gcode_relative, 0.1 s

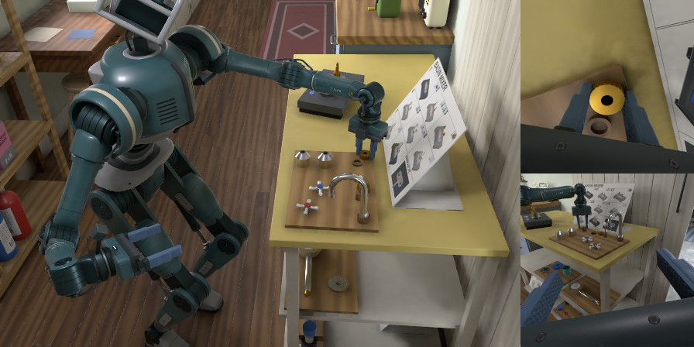R 333 -399 183, 52 85 -7, 84 -50 23, 110. L 584 303 26, 0 1 -100, 96 -26 0, 36. Base. Camera 899 -1010 952, -37 71 -60, 90 44 -5

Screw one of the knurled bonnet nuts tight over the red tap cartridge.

T2 G91 G1 X-0.9 Y1.2 Z2.9 A0.0 B0.0 C0.3 S24.7
